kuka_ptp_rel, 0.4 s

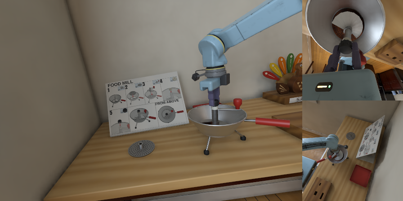R joints -31 22 10 88 -28 83 156, 461 305 165, 1 0 -100, 66 -75 1, 31. Torso joints 416. Camera -30 531 338, 96 3 -26, -2 -99 -17

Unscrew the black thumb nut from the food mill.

PTP_REL {A1 0.87, A2 0.52, A3 1.62, A4 -0.61, A5 -1.28, A6 0.48, A7 -8.66}
GRIP(20.0)
